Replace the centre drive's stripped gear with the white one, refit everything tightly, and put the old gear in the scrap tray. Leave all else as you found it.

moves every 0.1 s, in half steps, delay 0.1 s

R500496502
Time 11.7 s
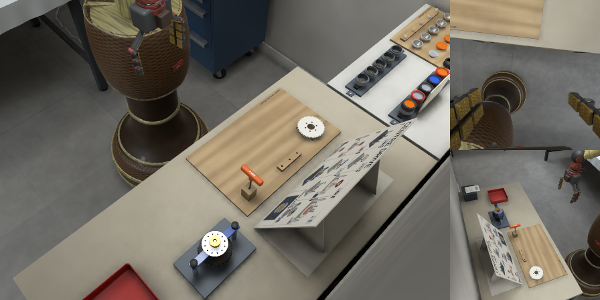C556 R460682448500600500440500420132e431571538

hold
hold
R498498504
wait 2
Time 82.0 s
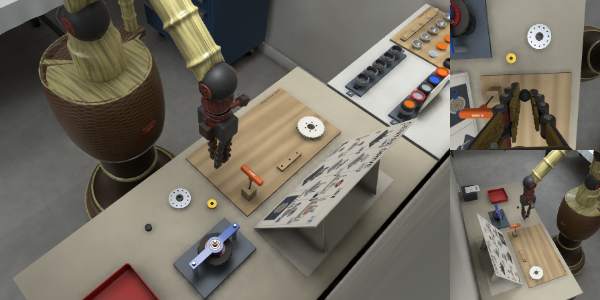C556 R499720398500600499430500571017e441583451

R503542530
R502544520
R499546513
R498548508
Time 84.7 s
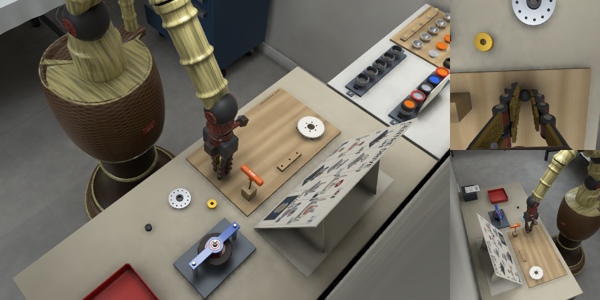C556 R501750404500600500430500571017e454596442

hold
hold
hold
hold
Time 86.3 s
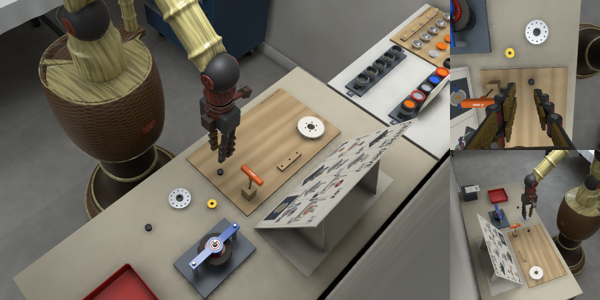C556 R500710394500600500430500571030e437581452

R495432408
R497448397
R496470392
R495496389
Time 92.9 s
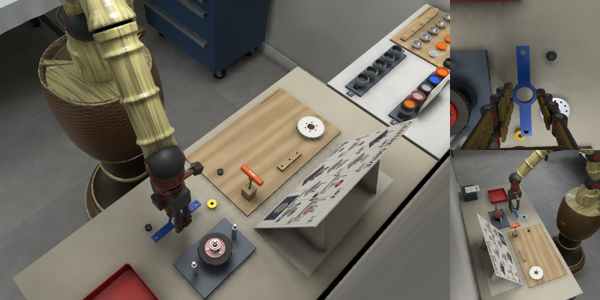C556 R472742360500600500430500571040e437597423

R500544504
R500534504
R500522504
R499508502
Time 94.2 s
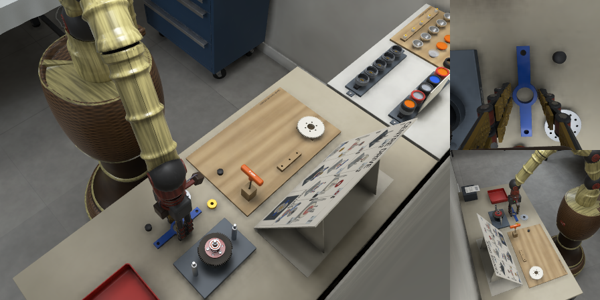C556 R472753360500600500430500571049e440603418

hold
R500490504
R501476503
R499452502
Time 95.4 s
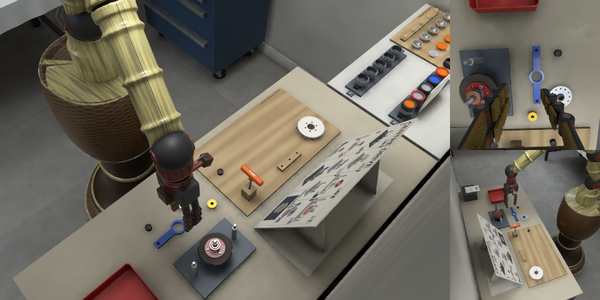C556 R480723354500600499430501571053e436592428

R574472445
R567480452500498500500
R555486461
R537494474
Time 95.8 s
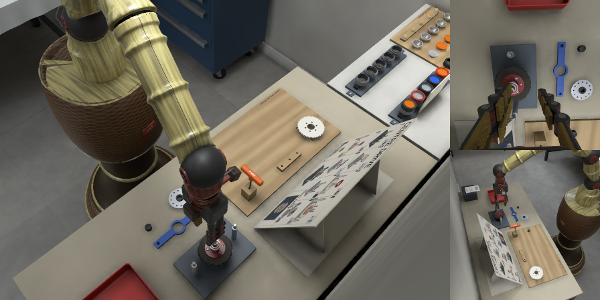C556 R495718343499600501429499571041e444598421

R519506488
R507508497
hold
hold
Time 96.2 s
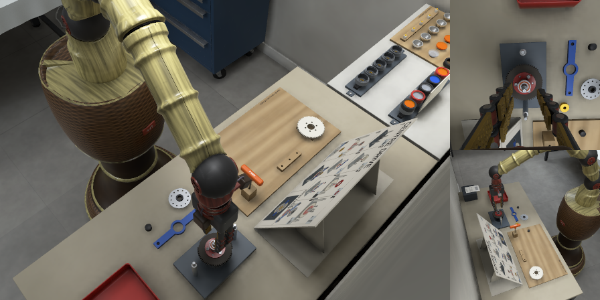C556 R499719340500600500429500570041e447602417

hold
R499512502
R499528502
R499542502
R499542502
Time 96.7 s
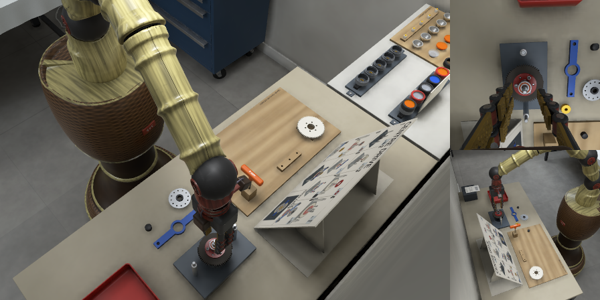C556 R499722340500600500429500570041e448604416

R498534503
R498522503
R498508503
R500500504
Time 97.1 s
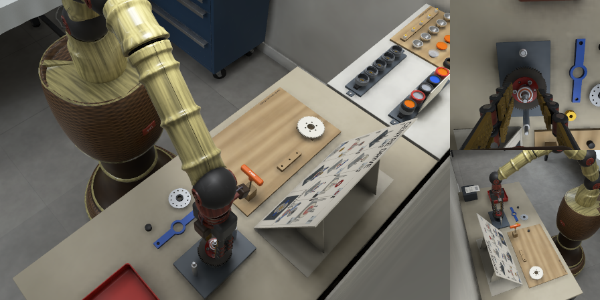C556 R499730339500600500429500571041e449607414

hold
R501494503498500499460
R499496502
R499496502500500500500
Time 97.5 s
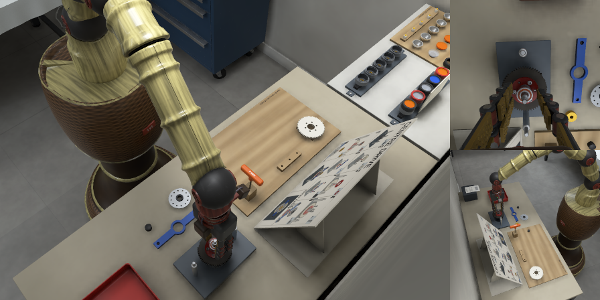C556 R499731340500600500429500571041e449607414

hold
hold
hold
hold
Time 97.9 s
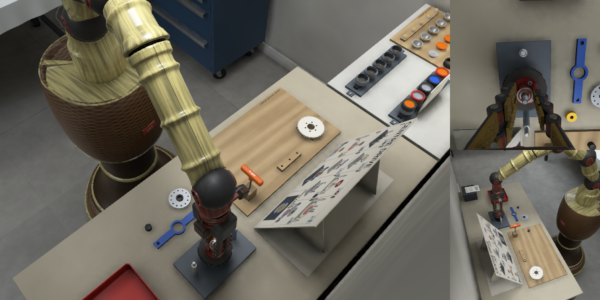C556 R499731339500600500429500571027e449607414

hold
hold
hold
hold
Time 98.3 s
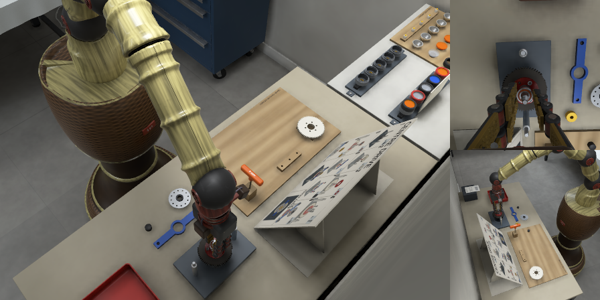C556 R499731339500600500429500571026e449607414

hold
R501480503
R498462503
R495438504
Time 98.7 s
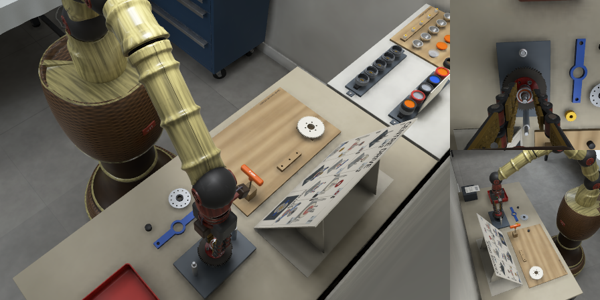C556 R499729339500600500429500571026e449607414

R485426505
R453446511
R420482516
R397510519
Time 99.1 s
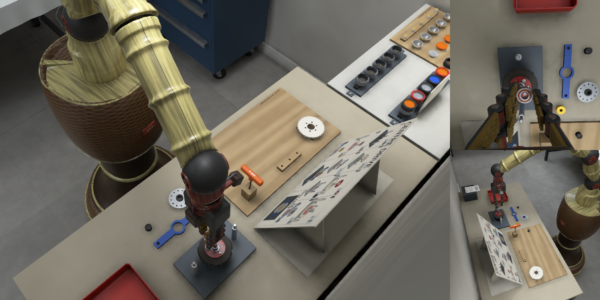C556 R490718341500600500429501570026e442598420

R392518518
R391522520
R393522521499502502500
R393522521
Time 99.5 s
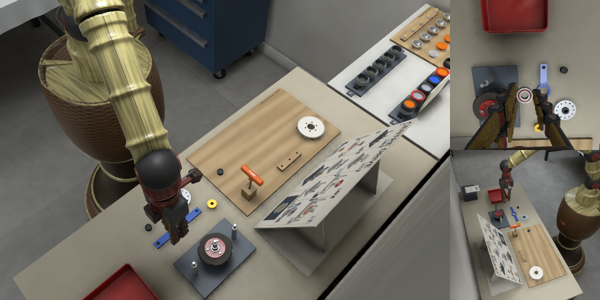C556 R471722344501600500429501571026e434594422

R396524521
R407530518
R422536516
R443542512
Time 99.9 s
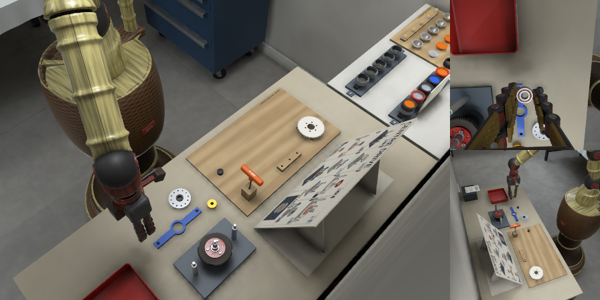C556 R451729348501600499430501571026e425592424

R460542511
R471542508
R480542506
R488542504500500500500
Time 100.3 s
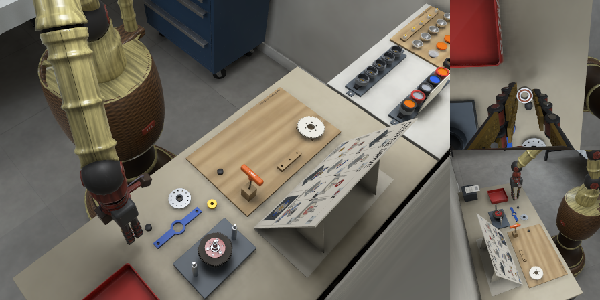C556 R443738349500600500430500571026e422595421

R492544505
R495546504
R498544503
R499534502
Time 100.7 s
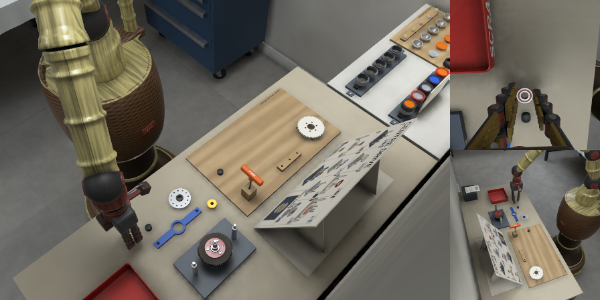C556 R442748350500600500430500571026e423599416

R501522503
R500510504
R500502504
hold
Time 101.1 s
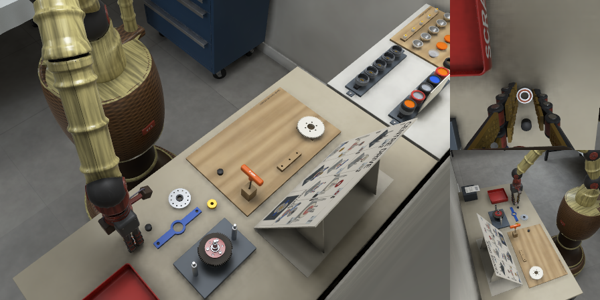C556 R442752349500600499430501571026e424602413

hold
R499496502
hold
hold
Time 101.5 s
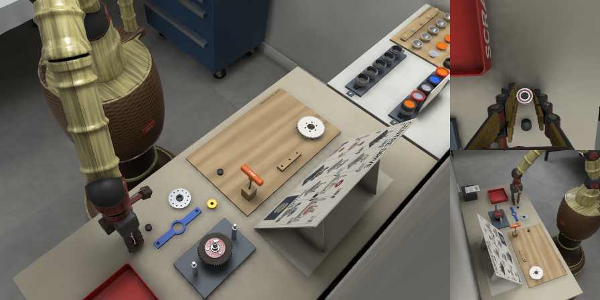C556 R442752349500600500430500571026e424603413

hold
R501496503498500499513
hold
R501498503500500500500
hold
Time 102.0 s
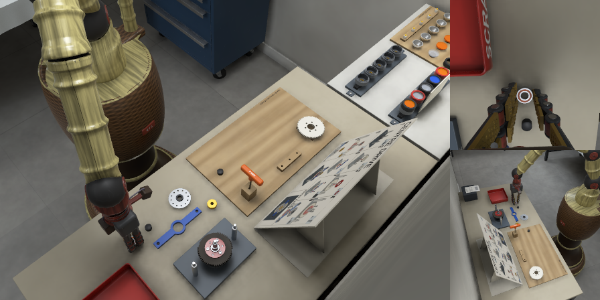C556 R442752349501600499430501571026e423602413

hold
hold
hold
R498496503
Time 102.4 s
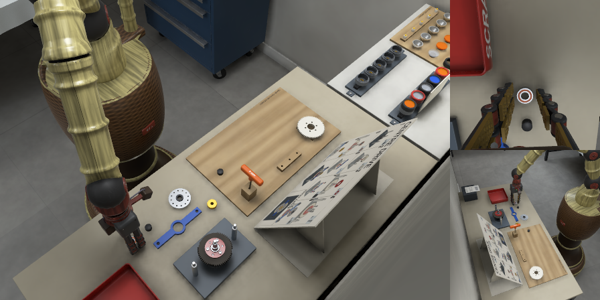C556 R442753349500600500430501571039e424603413

hold
R498486503
R500470504
R501444503
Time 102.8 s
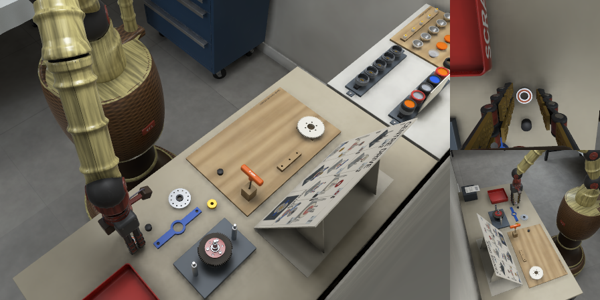C556 R442752349500600500430500571039e423602413

R502422504
R512408507500494500500
R522406514502488501493
R541414521502476501500
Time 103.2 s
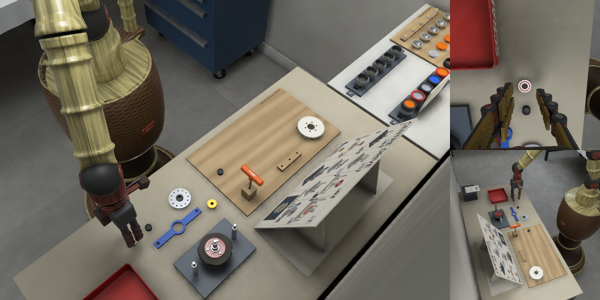C556 R443736350501600499428501569039e422592423

R561424530502466501500
R582442539502456501500
R596458547500448500500
R602472548500442500500
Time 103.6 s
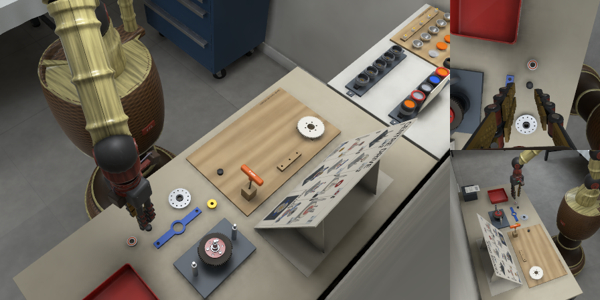C556 R454723355500600499415500553032e425588430

R602476551500440500500
R605478550503440499500
R604478552503442499500
R605478550501442498500
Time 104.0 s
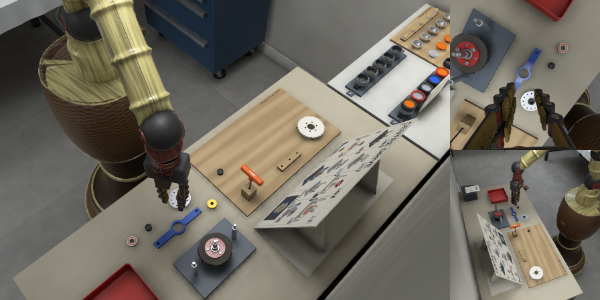C556 R475719365499600499401499514032e432586436

R605478550501440498500
R605478550501440498500
R603478549501442498500
R600480547501444498500
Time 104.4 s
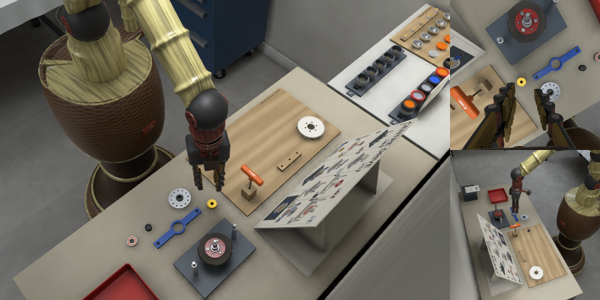C556 R497715375499600499404499473032e441587440

R592480545501448498500
R577484538501454498500
R563486532501462498500
R541498521501474498500
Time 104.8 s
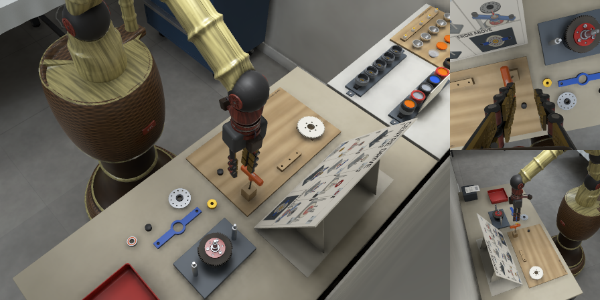C556 R516711383499600499420499440032e449588443

R521506511501486498500
R507508504
hold
hold
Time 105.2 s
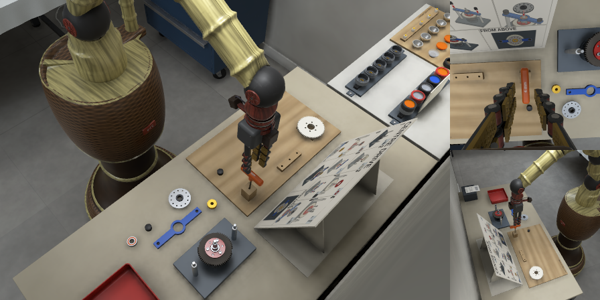C556 R522712386500600500428500430032e452590443

hold
hold
R497498498
R495498497
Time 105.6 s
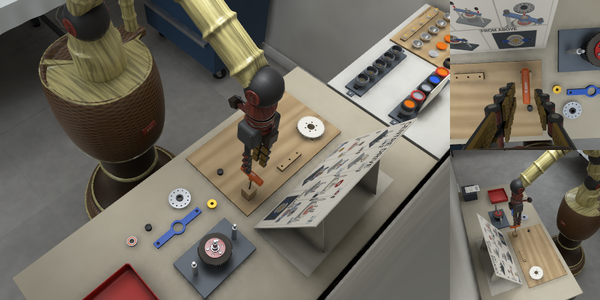C556 R522712386500600500428500430032e452590443

R495498497
hold
hold
R498508499
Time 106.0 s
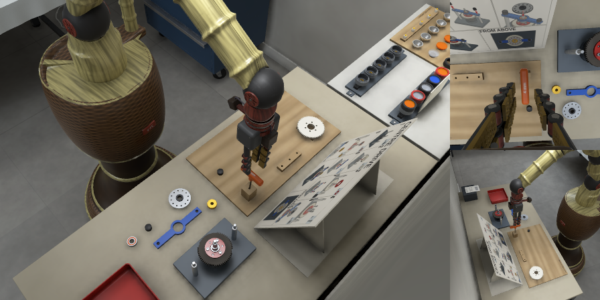C556 R522712386500600500428500430032e452590443

R498522499501500503500
R498534499
R500538500501498503500
R497540501
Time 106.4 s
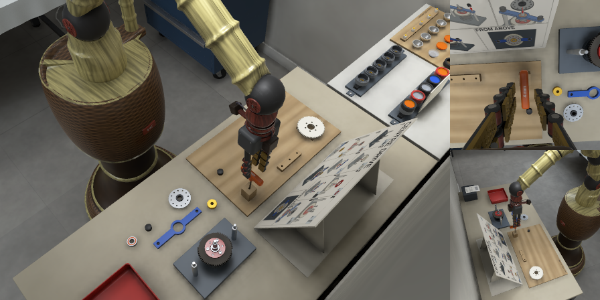C556 R522719385498600500428499430032e455593441

R496536502
R494526501
R494518501
hold
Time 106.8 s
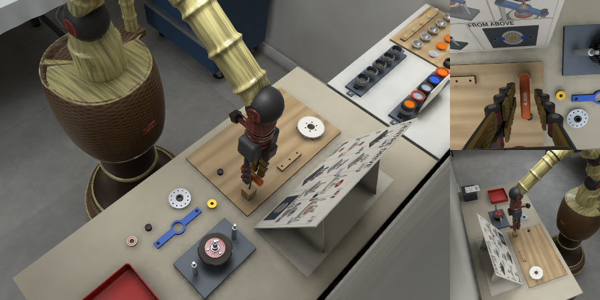C556 R522725386498600500429499430032e457595439

hold
hold
R497498501500500500468
hold
hold
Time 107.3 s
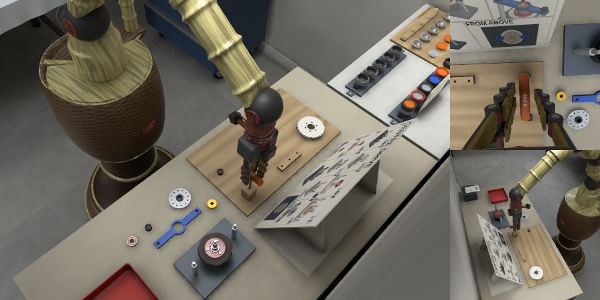C556 R522726386498600500429499430032e457596439

R498496499
hold
hold
hold
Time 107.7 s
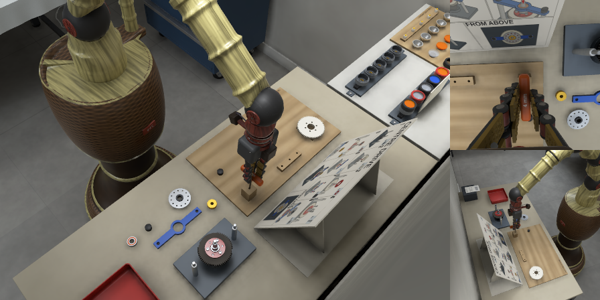C556 R522726386498600500429499430016e457596439

hold
hold
hold
hold
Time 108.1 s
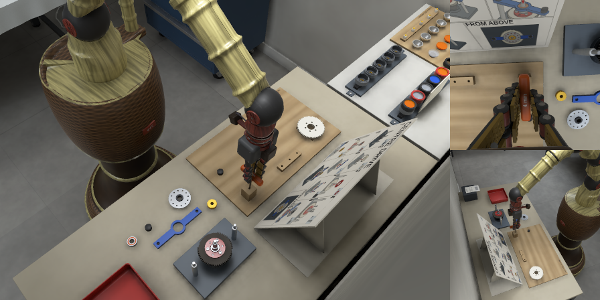C556 R522726386498600500429499430015e457596439

hold
R499480502
R499464502
R500444500
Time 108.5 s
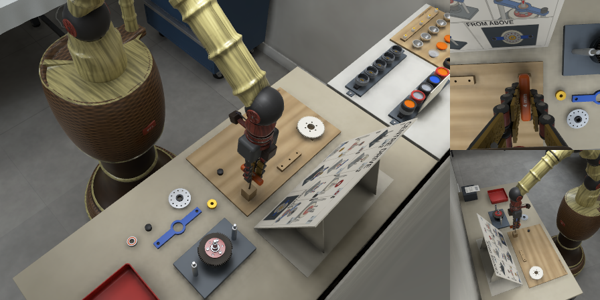C556 R522724386498600500429499430015e457595439

R498432499
R498418499
R498414496499506497500
R492418483499526497500
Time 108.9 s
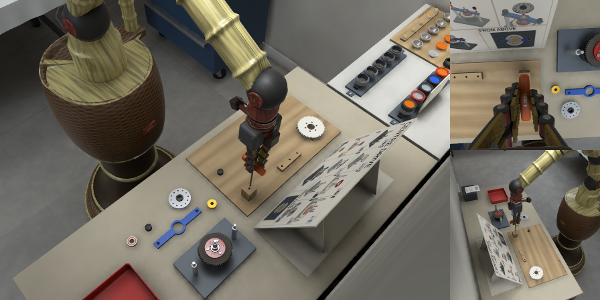C556 R522710386498600500429499430015e453590443

R483428466499550497500
R476456448499576497500
R474476435499592497500
R471492433500600500500
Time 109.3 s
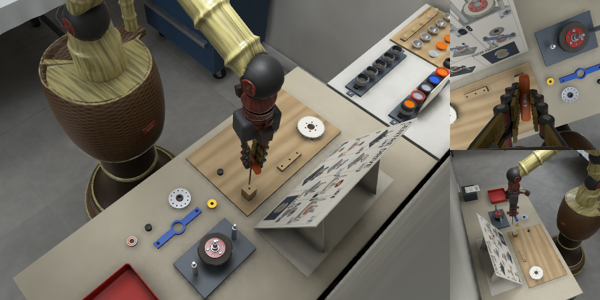C556 R519698378500600500407500464015e448587443

R471490433500602500500
R470490435500602500500
R470488435498600499500
R469490436498600499500
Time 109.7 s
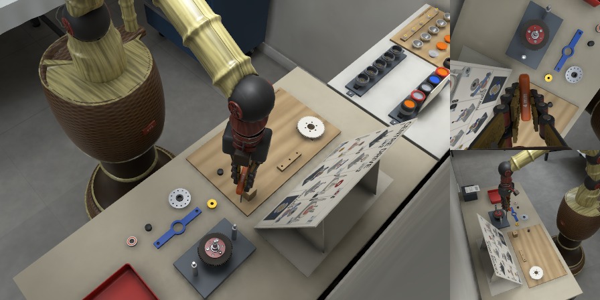C556 R513697362500600500409500543015e447590435

R469490436498602499500
R470490435498602499500
R473490434499600502500
R472490436499600502500
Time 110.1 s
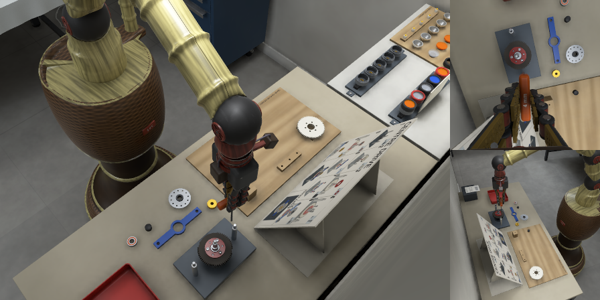C556 R507695349500600500460500592015e446593427

R472494438498598499500
R476506448498586499500
R480524460498566499500
R489544479497538501500
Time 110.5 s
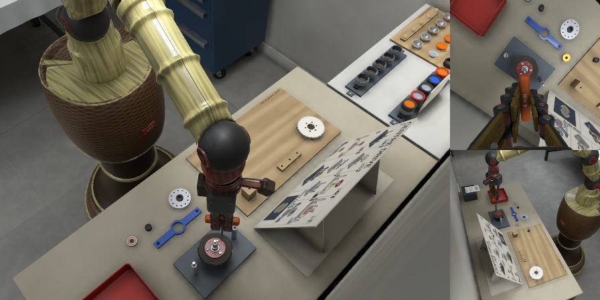C556 R502697337500600501519499598015e446598420

R497550493
R500540504
R500524504
R498508503
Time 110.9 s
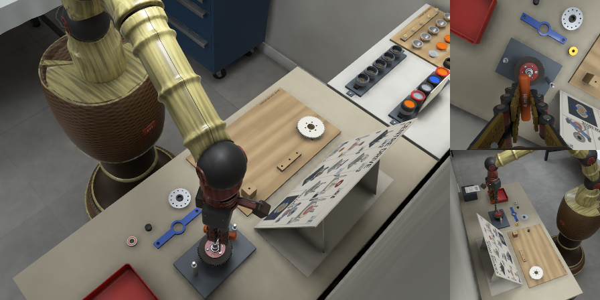C556 R502706336500600500525500597015e447600418

R498500503
hold
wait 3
R500496504
R501496506
